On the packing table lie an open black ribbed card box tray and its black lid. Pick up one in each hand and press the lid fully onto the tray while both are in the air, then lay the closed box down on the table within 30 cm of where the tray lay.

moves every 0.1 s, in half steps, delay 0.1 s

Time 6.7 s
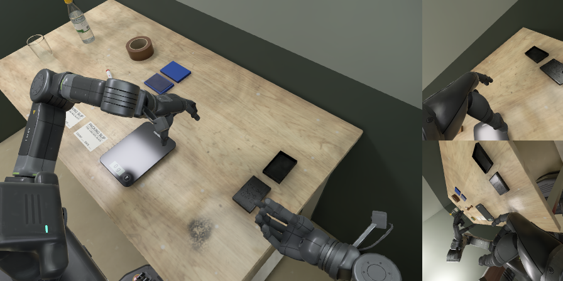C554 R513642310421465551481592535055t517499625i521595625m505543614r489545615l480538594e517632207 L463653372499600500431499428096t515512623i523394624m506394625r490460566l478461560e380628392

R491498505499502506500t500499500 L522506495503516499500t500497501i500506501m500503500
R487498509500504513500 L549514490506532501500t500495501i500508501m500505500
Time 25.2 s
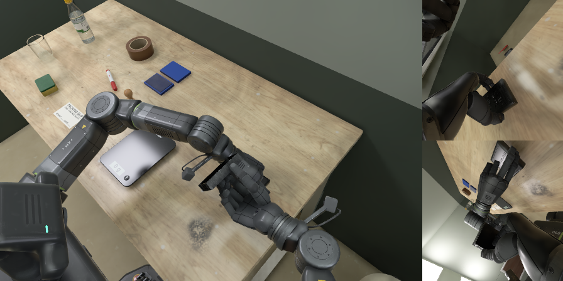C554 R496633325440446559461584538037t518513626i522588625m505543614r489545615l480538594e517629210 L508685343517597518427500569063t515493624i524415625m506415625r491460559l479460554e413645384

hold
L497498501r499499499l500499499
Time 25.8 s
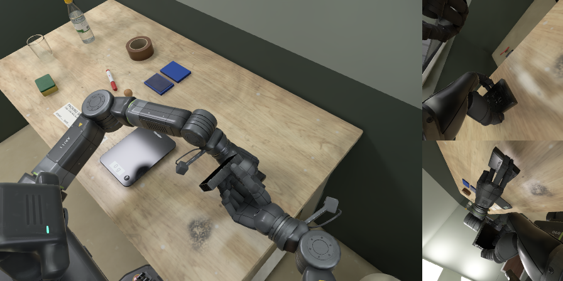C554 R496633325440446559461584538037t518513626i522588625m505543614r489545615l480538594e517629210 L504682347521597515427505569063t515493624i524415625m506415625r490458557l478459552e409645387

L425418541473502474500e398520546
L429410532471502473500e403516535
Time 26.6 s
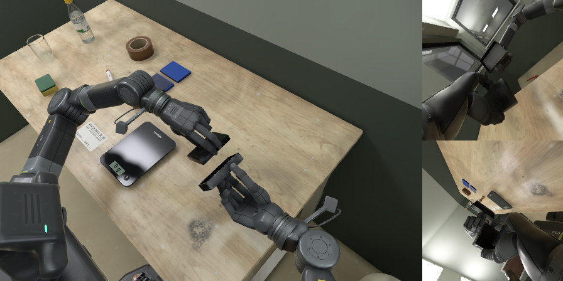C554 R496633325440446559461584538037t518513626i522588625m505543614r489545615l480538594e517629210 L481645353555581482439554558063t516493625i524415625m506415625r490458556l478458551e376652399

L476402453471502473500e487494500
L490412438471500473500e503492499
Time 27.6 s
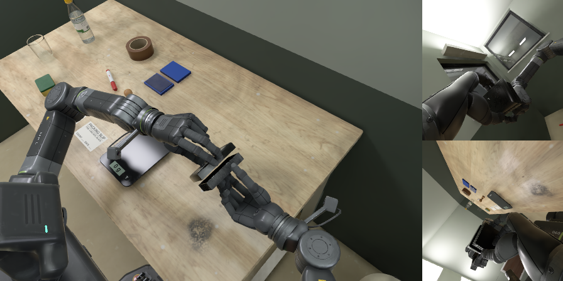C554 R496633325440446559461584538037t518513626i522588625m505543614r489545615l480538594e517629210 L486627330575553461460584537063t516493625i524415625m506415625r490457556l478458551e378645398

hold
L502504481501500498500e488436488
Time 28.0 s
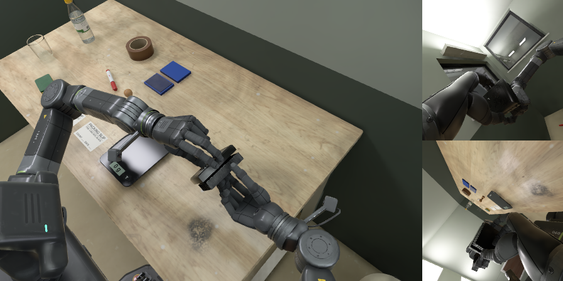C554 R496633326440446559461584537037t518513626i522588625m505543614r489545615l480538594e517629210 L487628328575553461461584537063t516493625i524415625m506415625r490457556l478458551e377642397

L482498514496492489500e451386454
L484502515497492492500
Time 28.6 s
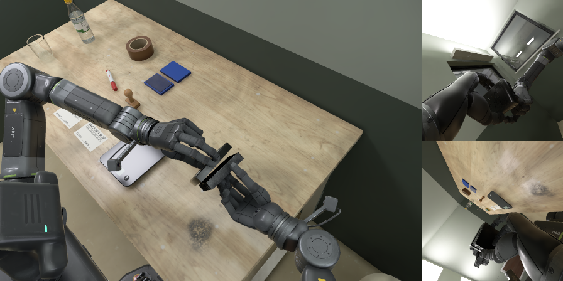C554 R496633326440446559461584538037t518513626i522588625m505543614r489545614l480538594e517629211 L485628329582545465465588532063t516493625i524415625m506415625r490457556l478458551e369617388

L506500496499498497500
L508494502
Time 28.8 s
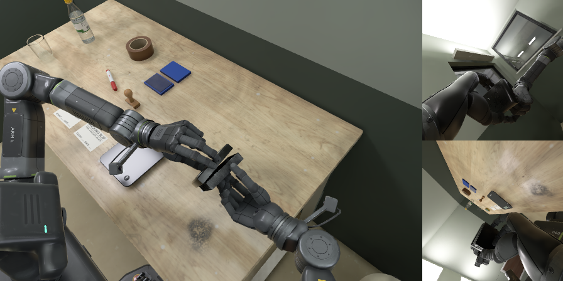C554 R496633325440446559461584538037t518513626i522588625m505543614r489545614l480538594e517629210 L486629329583544466466589531063t516493625i524415625m506415625r490457556l478458551e369616387

L507492503500500500500
L506492501503504504500
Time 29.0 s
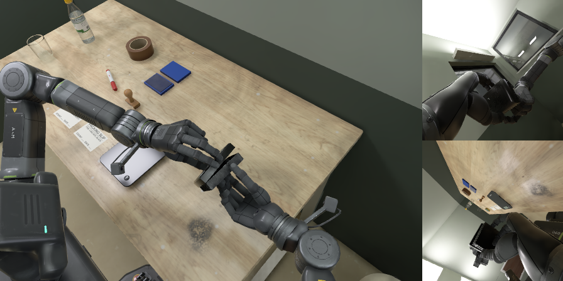C554 R496633325440446559461584538037t518513626i522588625m505543614r489545614l480538594e517629210 L487629329583544466466589531063t516493625i524415625m506415625r490457556l478458551e370615387

L506496496504508511500
L506498496505508513500
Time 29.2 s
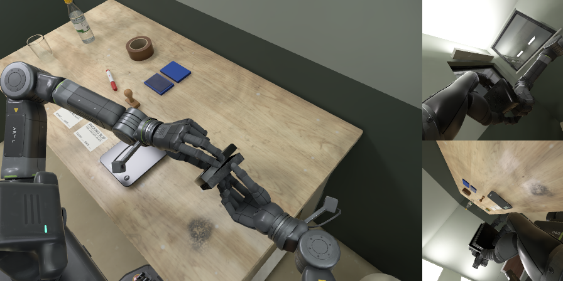C554 R496633325440446559461584538037t518513626i522587625m505543614r489545614l480538594e517629210 L487628329583545466466588532063t516493625i524415625m506415625r490457556l478458551e371616387

L504500497506506512500
R496498500500500500500 L501500498505504509500e508520511
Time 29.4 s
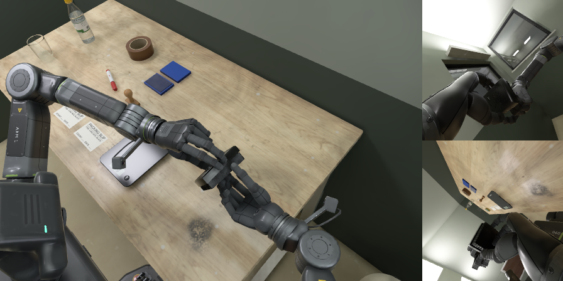C554 R496633325440446559461584538037t519513626i522587625m505543614r489545614l480538594e517629210 L488629328579550464462585535063t516493625i524415625m506415625r490457556l478458551e372619389

L497502496e504504502
Le500492496
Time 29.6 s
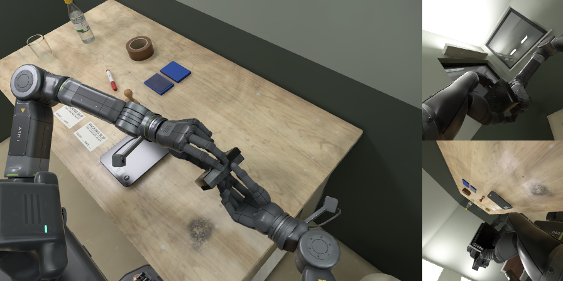C554 R496633326440446559461584538037t519513626i522588625m505543614r489545614l480538594e517629210 L489629328577553463460584537063t516493625i524415625m506415625r490457556l478458551e373621390

hold
L496498498
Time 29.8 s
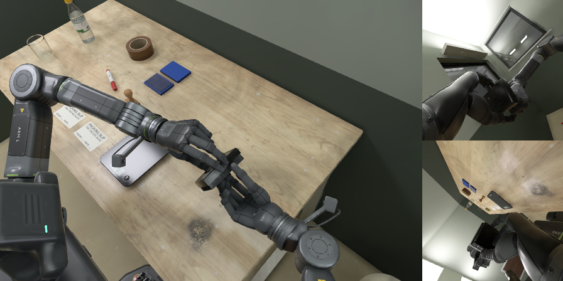C554 R496633325440446559461584538037t519514626i522588625m505543614r489545614l480538594e517629210 L488629328576553463460584537063t516493625i524415625m506415625r490457556l478458551e373620389

hold
hold
L500502496t500479498i500510499m499509499
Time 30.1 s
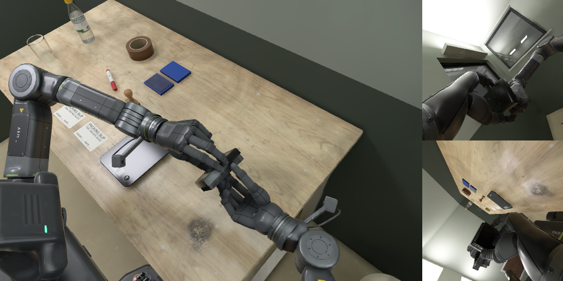C554 R496633325440446559461584538037t519514626i522588625m505543614r489545614l480538594e517629210 L488629328576553463460584537063t516493625i524415625m506415625r490457556l478458551e373620389

L503504493t501469495i499515498m499514498r500500501
L507506490t501468495i499516499m500515498
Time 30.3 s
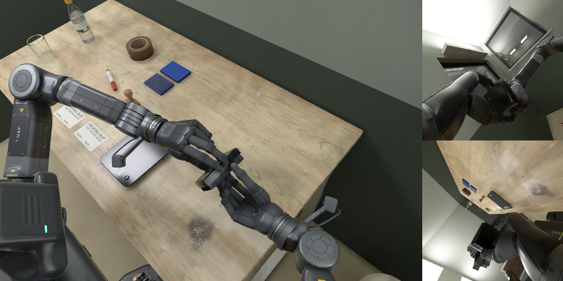C554 R496633326440446559461584538037t519514626i522588625m505543614r489545614l480538594e517629210 L489629328576553463460584537063t515493625i524415625m506415625r490457556l478458551e373619389

L507508490t502468495i499517499
R496496500500500500500 L511510487m500515498r499500499
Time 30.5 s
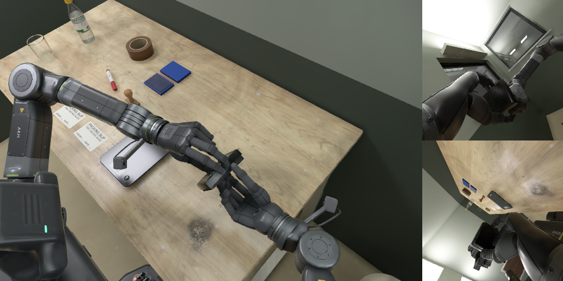C554 R496633325440446559461584538037t518513626i522588625m505543614r489545614l480538594e517629210 L489630327577553463460584537062t515492624i524415625m506415625r490457556l478458551e374618388

Rt500505500i500497500r500502501 L511512486
Rr500502501 L512514484
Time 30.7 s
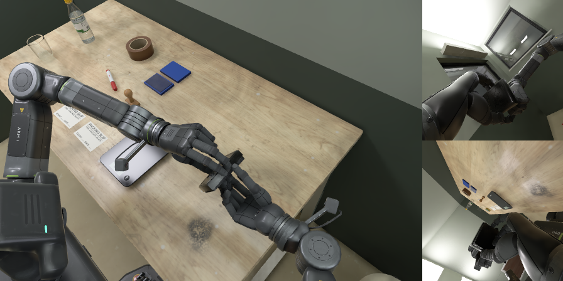C554 R497634325440446559461584538037t518513626i522588625m505543614r489544614l480538594e517629210 L490631326577552463460584536062t515493625i524416625m506415625r490457556l478458551e375617388

R488492503 L512516484
L512518484
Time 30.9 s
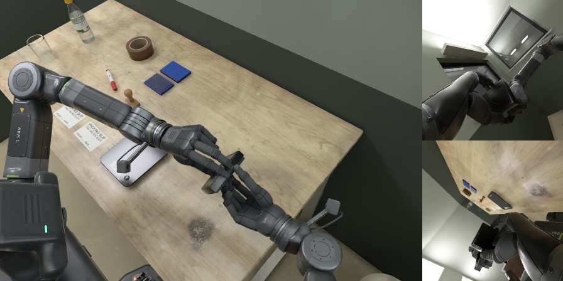C554 R498634325441445559461584538038t518512626i522587625m505542614r489544612l480538594e517630210 L491631325577552464460584536062t515493624i524416625m506416625r489457556l478458551e376616387

L513518482
Rt500504500i500498500
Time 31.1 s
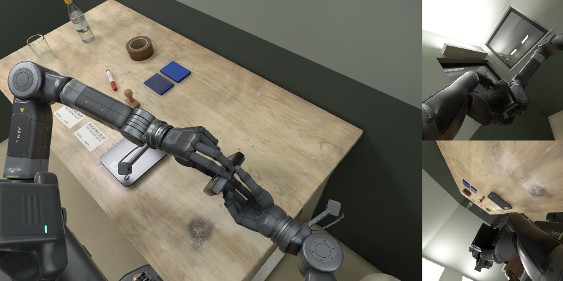C554 R498634325441445559461584538038t518512626i522587625m505542614r489543612l480538594e517630210 L492631325578552464461585536062t515493624i524416625m506416624r489457556l478458551e377615386

Rr500502502
L500510496
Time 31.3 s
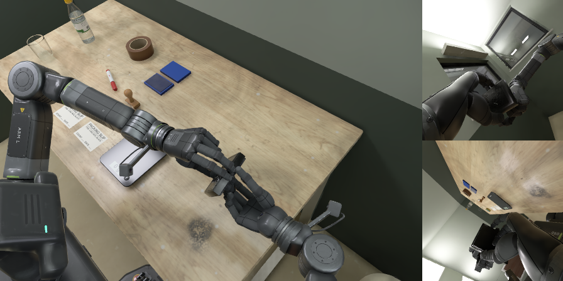C554 R498635324441445559460584538039t518511626i522587625m505542614r489543611l480538594e517630209 L492632324578551464461585536062t515494624i524417625m506417624r489457556l478458551e378615386

L492502503
L486496511
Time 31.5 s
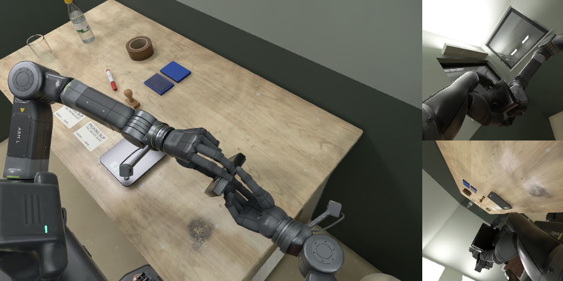C554 R498634324441445559460583538040t518510626i522588625m505542613r489542611l480538594e517630210 L492631324578551464461585536062t515494624i524417625m506416624r489457556l478458551e378615386

L482490514
Rt500503500 L484490515m500515497
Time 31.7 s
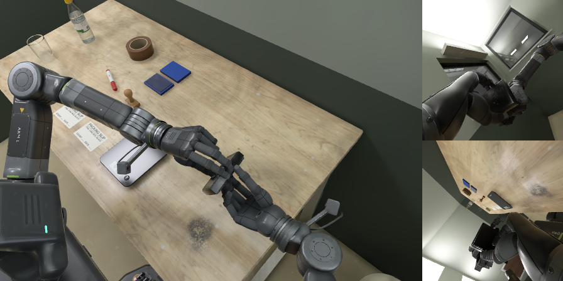C554 R497634325441445559460583538039t518511626i523589625m505542614r489543612l480538594e517630210 L491631325577552463460584536062t515493624i524416625m506416625r489457556l478458551e376617387

L486490511e488518512
Rt499501500 L487490509e489514508
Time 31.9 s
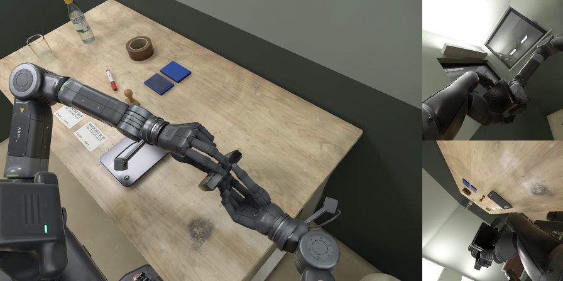C554 R496633325440445559461584538038t519513626i523589625m505543614r489544613l480538594e517629210 L489630327577553463460584537062t515493624i524416626m507416625r489457556l478458551e374619389

Rt500501500i500498500 L486490506e490512506
Rt500501500 L489492504e493510505
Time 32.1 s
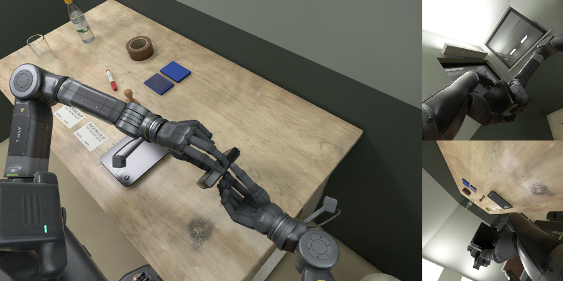C554 R496633325440446559461584538036t518514626i522587625m505543614r489544613l480538594e517629210 L488629328577553463460584537062t515493624i524416626m507416625r489457556l478458551e373620389

Le498506504
hold
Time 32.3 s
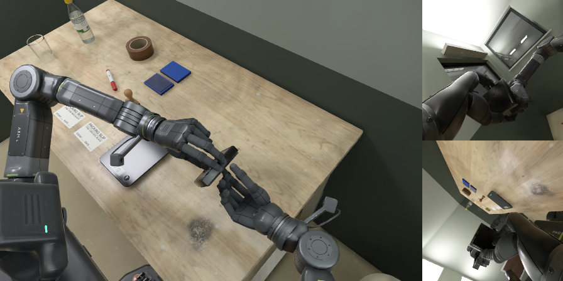C554 R496633325440446559461584538035t518514626i523586625m505543614r489544613l480538594e517629210 L488629328576553463459584537062t515493624i524416626m507416625r489457556l478458551e372621390

hold
hold
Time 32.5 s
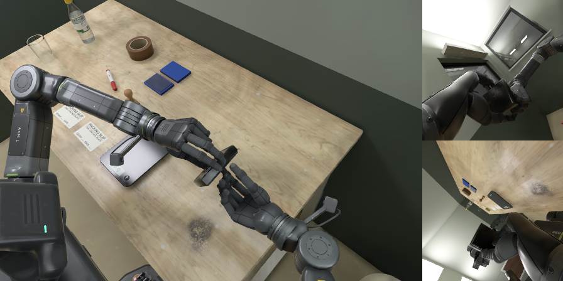C554 R496633325440446559461584538035t518514626i523586625m505543614r489544613l480538594e517629210 L487629328576553463459584537062t515493624i524416626m507416625r489457556l478458551e372621390

R519508478t497505499i498488501m498525510r498529508l495533515 L506520512505502504500t503471496i498514498m499513497
R542518454t497500499i498493501m498534511r498535508l493542515 L515542520512502512500t502474497i499513499m499512498
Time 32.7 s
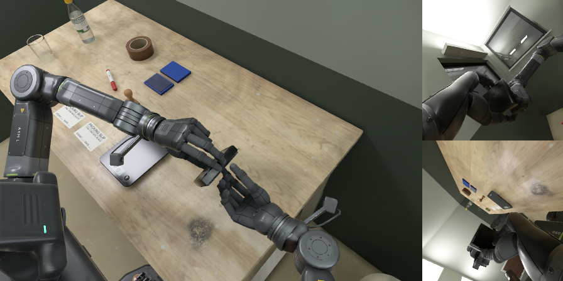C554 R496633325440446559461584538035t518514626i523586625m505543614r489544613l480538594e517629210 L487629328576553463459584537062t515493624i524416626m507416625r489457556l478458551e372622390

R565518429t498493499i499502500m499531508r499534505l494535510 L526560524519500520500t502476498i499511499m499511498
R574508416t499486499i500512499m501525502r500519502l497523500 L532560517525500526500t502478498m500510498
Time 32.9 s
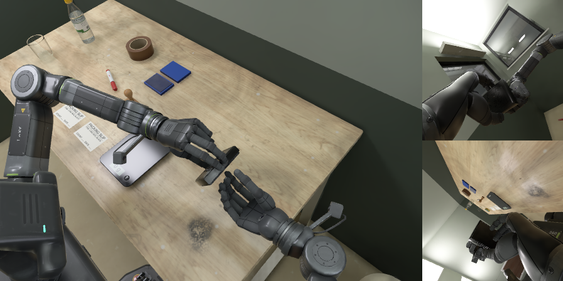C554 R500635322440446559461584538039t516517625i521578626m502564623r488568621l476567609e517632207 L489633331574557464457581540062t515493624i524416625m506416625r489457556l478458551e373620390

R577496408t499483499i500516499m502519501r500518501l499517497 L533564518528500529500t502479498i499510499m500509498
R576486412t500486500i500517500m501521500r500515500l499515495 L533566518529500532500t501479498e553420421
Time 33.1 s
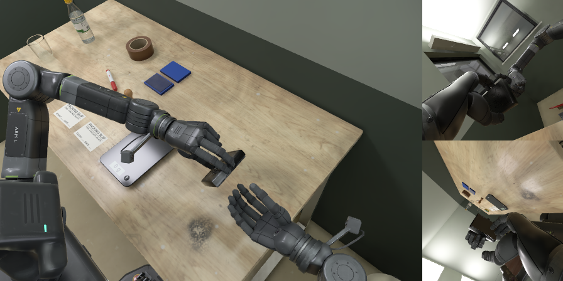C554 R507636314441446559461584538059t515509625i521585625m503581625r488584622l473583610e516636202 L492639333569565469451574546063t515494624i524416625m506416625r489457556l478458551e376612384

R565482425t500488500r500513499l499510496 L532566517527500531500t501480499e559448433
R550482442i500504500r500508499 L529566518528500529500t500482499i499509500m499508499e563464437
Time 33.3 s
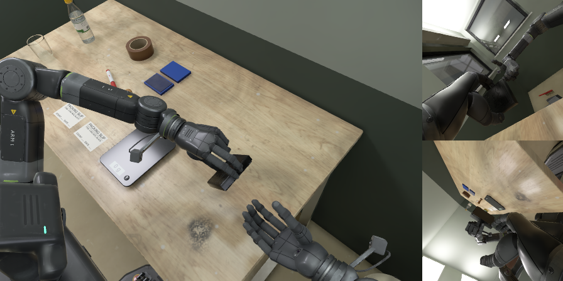C554 R515635305441446559461584538083t515498624i521597625m504594626r487595622l473594607e514640197 L495646334562575476444564553063t516493624i524416625m506416625r489457556l478458551e381603376

R528488465i500501500 L530568517528500529500e568472437
Rm500501500 L529566514528500529500m500508499e572480439
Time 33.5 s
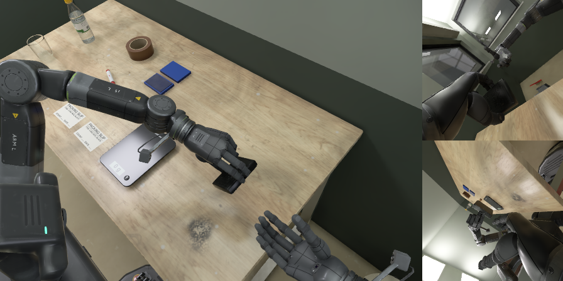C554 R521634298441446559461584537095t515492624i521602625m504601625r487601622l472599605e514642195 L498654337554583483438552558063t516494624i524416625m506416625r489457556l478458551e387600370

L528568511528500529500e575488441
R496496500 L527570509528500529500e575496441
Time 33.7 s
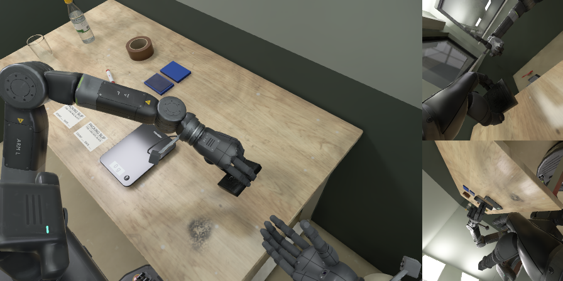C554 R523634297440446559461584537095t515492624i521603625m504602625r487603621l472599605e513643195 L501661338545589491434540563063t515494624i523416625m506416625r489457556l478458551e393598365

L525574508528500529500e577506442
L523574507526500528500e575514445
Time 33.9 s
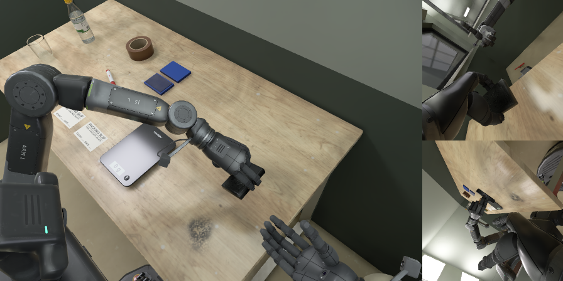C554 R522633297440446559461584538096t515492624i521603625m504602625r487603621l472599605e513643195 L504668340536593499430527566063t515494624i523416626m506416625r489457556l478458551e401597359

L521576508525500526500e573524455
L518578504523500522500e567532468
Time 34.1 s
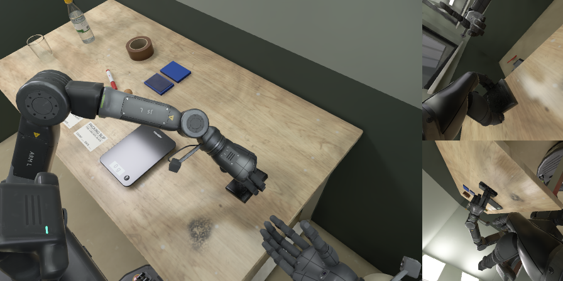C554 R523633297440446559461584538096t515492624i521603625m504602625r487603621l472599605e513643195 L506674340529596506429517568063t515494624i523416626m506416625r489457556l478458551e408598354

L512574503514500513500e547536494
L505562503e531536515
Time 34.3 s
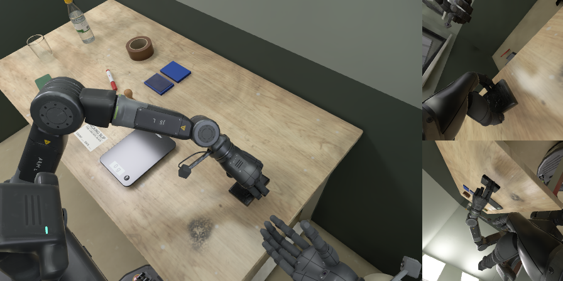C554 R523633297440446559461584538096t515492624i521603625m504602625r487603621l472599605e513643195 L508684342518597515428503569063t515494624i523416626m506416625r489457556l478458551e414601351

L501544503e516528521
L497528501e510520516
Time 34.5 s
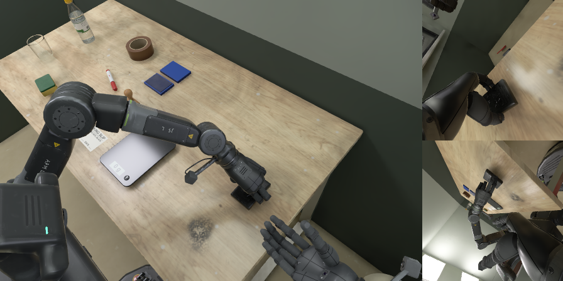C554 R523633297440446559461584538096t515492624i521603625m504602625r487603621l472599605e513643195 L509691342516597518428499569063t515494624i523416626m506416625r489457556l478458551e418605352

Le505510507
hold
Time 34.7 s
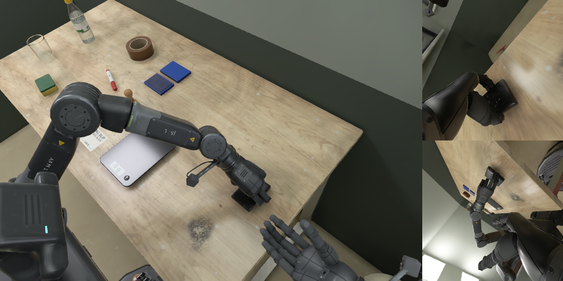C554 R522633297440446559461584538096t515492624i521603625m504602625r487603621l472599605e513643195 L509694342516597518428499569063t515494624i523416626m506416625r489457556l478458551e419607354

L498498499
hold
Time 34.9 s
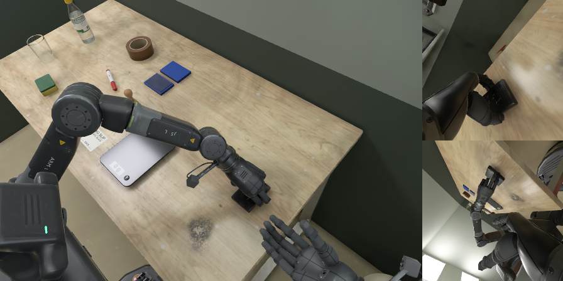C554 R522633297440446559461584538096t515492624i521603625m504602625r487603621l472599605e513643195 L509694342516597518428499569063t515494624i523416626m506416625r489457556l478458551e419607354

hold
hold
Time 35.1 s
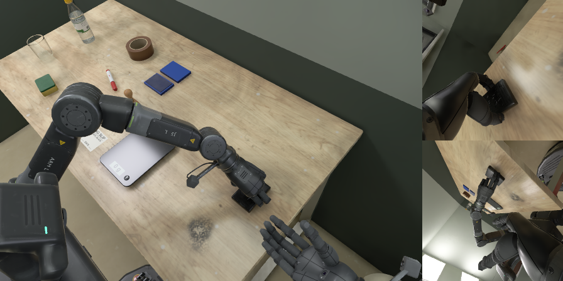C554 R522633297440446559461584538096t515492624i521603625m504602625r487603621l472599605e513643195 L509695342516597518428500569063t515494624i523416626m506416625r489457556l478458551e419607354

hold
R496496500
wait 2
Lt500491500i500505500m500504499
Lt499500500i500501500m500501500
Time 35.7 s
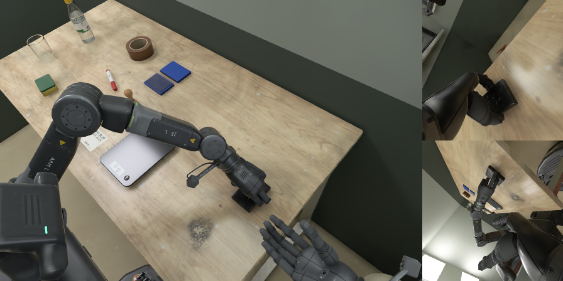C554 R522633297440446559461584538096t515492624i521603625m504602625r487603621l472599605e513643195 L509695342516597518428500569064t515494624i524416626m506415625r489457556l478458551e419607354

Lt500501500i500499500m500499500
Lt500501500i500498500m500498500
Lt500501500i500497500m500497500
